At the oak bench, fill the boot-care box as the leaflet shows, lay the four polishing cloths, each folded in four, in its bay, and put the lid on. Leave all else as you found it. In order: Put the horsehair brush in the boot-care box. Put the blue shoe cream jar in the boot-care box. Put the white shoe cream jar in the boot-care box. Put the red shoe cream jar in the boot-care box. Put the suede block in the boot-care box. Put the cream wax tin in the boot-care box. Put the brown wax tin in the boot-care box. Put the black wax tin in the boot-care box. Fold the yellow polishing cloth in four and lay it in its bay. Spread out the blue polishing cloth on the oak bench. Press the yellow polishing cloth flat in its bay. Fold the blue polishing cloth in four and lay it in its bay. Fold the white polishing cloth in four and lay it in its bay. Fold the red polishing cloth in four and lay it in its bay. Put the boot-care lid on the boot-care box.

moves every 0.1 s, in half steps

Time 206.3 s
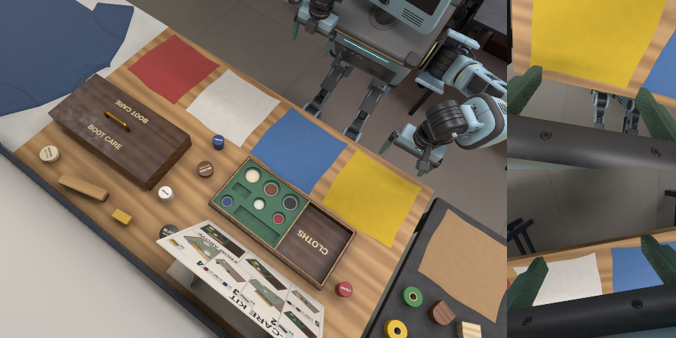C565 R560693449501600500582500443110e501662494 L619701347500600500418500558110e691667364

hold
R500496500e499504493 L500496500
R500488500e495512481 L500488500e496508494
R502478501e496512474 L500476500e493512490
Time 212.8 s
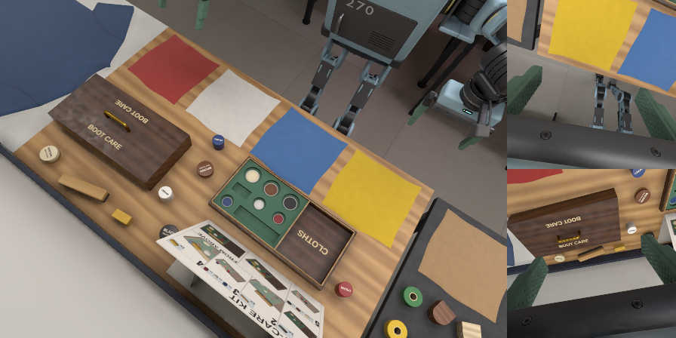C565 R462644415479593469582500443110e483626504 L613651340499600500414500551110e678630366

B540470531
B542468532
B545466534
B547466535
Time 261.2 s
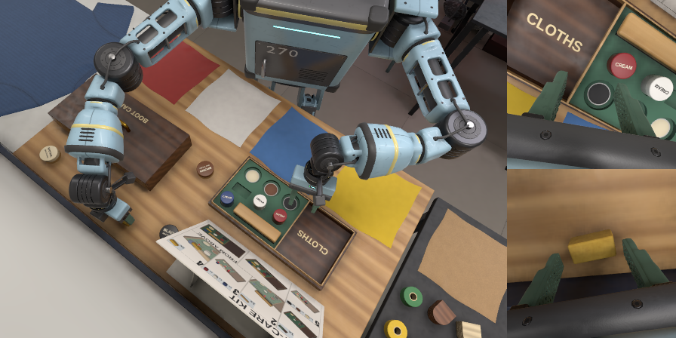C565 R416733314500600500586500450071e427660388 L550714318490595472406500534056e632655343

R500510500 L588482519511500496500
R497508501 L588480519511500496504
R499508502 L586480518508500497500
R500508500 L587482516508500497500e573482538
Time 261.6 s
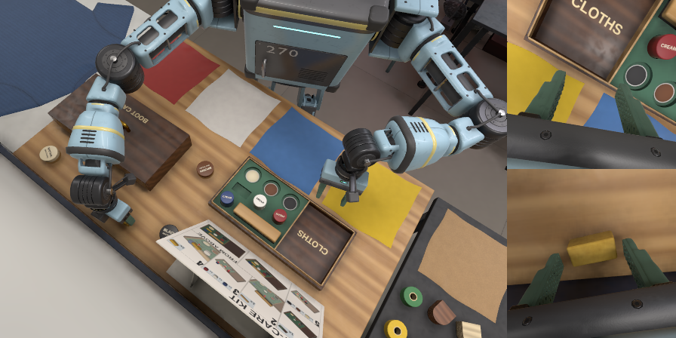C565 R416735314501600500586500450071e427661388 L567710321492597478406500534060e649652350

R500508500 L589482517508500497500e569480543
R500508500 L588480519511500496504
R500508500 L588480519511498496500
R500510500500500500497 L588482519508498497500
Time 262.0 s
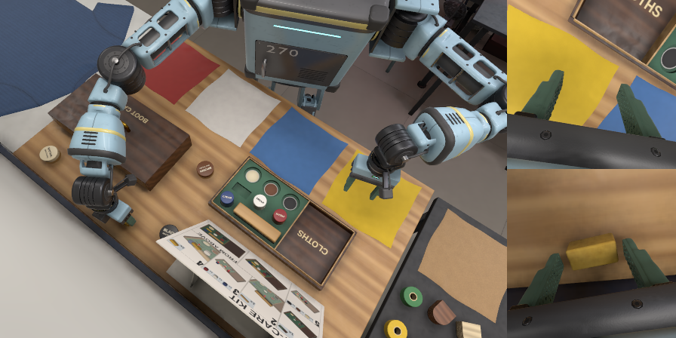C565 R416737314501600500586500450071e428662388 L589705326495599485406500534064e665649360

R500508500 L589480517508500497500
R502508501 L584480517508500497500
R500508500 L568484514508500497500
R500506500 L548488510505500498503
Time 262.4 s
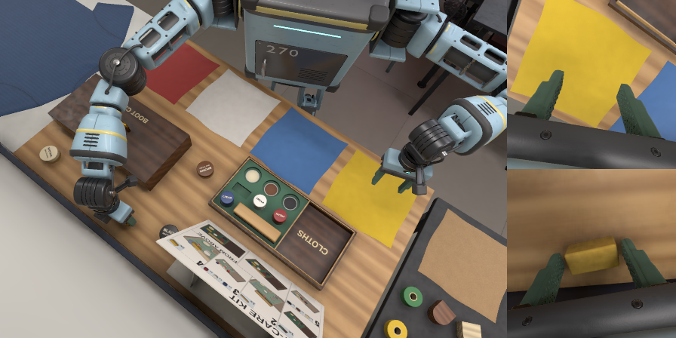C565 R416738314500600500586500450068e429663387 L607701329496599490406500534064e676647372

L524494504
L508500501501500498500
hold
hold
